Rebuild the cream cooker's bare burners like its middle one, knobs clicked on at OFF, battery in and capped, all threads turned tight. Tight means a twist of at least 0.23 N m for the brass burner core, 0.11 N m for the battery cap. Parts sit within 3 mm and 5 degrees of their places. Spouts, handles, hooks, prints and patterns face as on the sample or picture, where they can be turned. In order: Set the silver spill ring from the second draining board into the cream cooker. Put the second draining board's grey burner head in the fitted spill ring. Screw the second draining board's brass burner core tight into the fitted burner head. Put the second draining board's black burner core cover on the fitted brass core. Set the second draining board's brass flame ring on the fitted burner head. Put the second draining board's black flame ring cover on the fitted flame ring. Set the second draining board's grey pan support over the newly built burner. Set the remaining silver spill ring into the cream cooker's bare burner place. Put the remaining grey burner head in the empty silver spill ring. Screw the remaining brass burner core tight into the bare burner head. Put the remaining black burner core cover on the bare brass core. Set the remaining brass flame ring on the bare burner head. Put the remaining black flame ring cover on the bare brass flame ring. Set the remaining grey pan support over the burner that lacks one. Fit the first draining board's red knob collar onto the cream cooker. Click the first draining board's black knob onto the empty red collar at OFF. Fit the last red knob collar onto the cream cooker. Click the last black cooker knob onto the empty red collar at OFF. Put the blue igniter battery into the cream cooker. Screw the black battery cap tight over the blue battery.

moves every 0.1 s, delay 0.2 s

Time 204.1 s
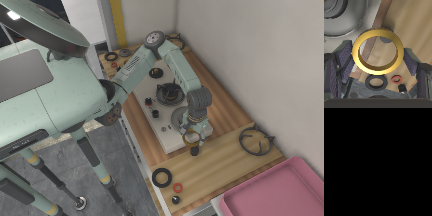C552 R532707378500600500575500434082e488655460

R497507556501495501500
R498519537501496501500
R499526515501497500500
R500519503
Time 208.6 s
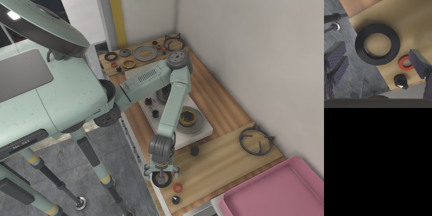C552 R500730338500600500600500499101e519657425

R500516500
R500512500
R500506500
R500502500
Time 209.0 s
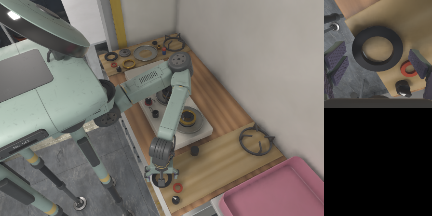C552 R500735338500600500600500499101e521659424

hold
hold
R500500500500499500460
R500500500500499500460
R500500500500500500460
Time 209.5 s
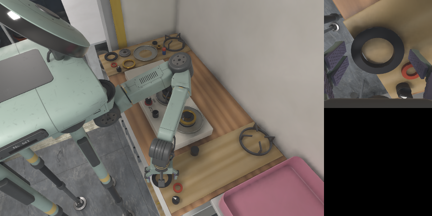C552 R500736338500600500600500500101e521660424

R500500500500500500460
R500500500500500500460
R500500500500500500490
R500500500500500500490
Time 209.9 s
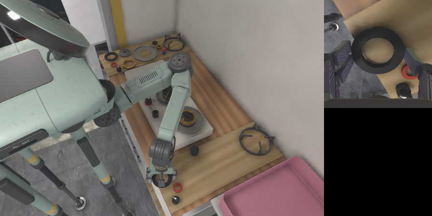C552 R500736338500600500600500500086e521660424

R500500500500500500490
hold
hold
R500488501
